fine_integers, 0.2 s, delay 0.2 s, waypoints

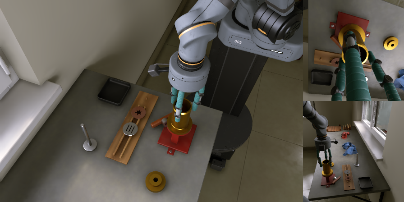R 473 -125 168, 0 0 -100, 52 85 0, 62. Base. Camera 929 -47 826, -55 -21 -81, -37 93 1
47322,-12511,16820,-8497,-30237,-23,6197,0,0,0

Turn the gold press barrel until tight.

47314,-12525,16731,-3551,-31207,-18,6547,63,3,-1
